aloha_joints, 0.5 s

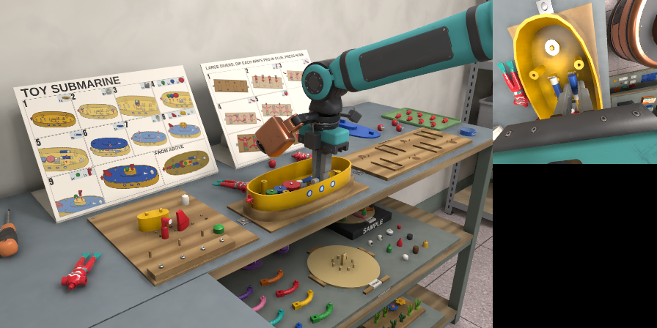R joints 14 0 111 0 68 -86, 620 -136 45, 0 0 -100, -95 31 0, 13. Base. Camera 255 755 460, 50 -78 -38, -84 -54 -1
[0.239, 0.000, 1.943, 0.002, 1.195, -1.495, 0.11, 0.000, 0.000, 0.000]

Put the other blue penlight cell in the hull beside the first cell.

[0.239, 0.006, 1.964, 0.002, 1.167, -1.496, 0.00, 0.000, 0.000, 0.000]
